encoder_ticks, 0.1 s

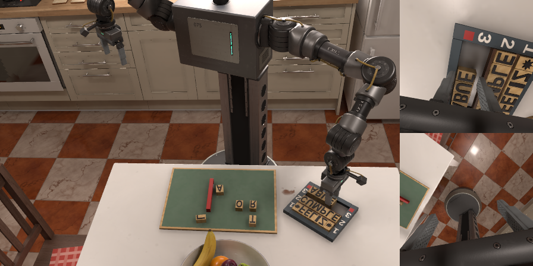R joints 156 42 -125 130 -71 44 -170, 371 -300 1192, 0 0 -100, -34 -94 0, 110. L joints 87 76 -119 96 -59 -4 4, 384 571 795, 0 0 -100, 97 -26 0, 41. Torso joints 736. Camera 1389 721 1999, -62 -42 -66, -48 87 -10
3827,2526,622,3523,1234,2550,111,110,3043,2908,699,3140,1373,2006,2098,41,736

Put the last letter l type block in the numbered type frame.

3826,2525,622,3522,1234,2549,110,110,3057,2899,715,3157,1343,2004,2167,41,736
